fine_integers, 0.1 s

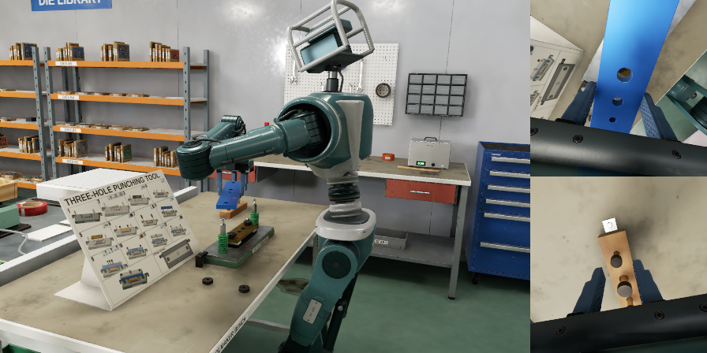R 478 -346 101, -1 0 -100, -100 4 1, 38. L 307 141 211, 0 0 -100, -95 -32 0, 58. Base. Camera -255 1420 561, 32 -92 -21, -94 -34 2
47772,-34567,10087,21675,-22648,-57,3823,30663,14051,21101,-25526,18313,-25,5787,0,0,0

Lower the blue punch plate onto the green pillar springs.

48003,-34545,9597,21724,-22676,22,3823,30514,9952,19501,-23564,20780,-25,4788,1,4,2
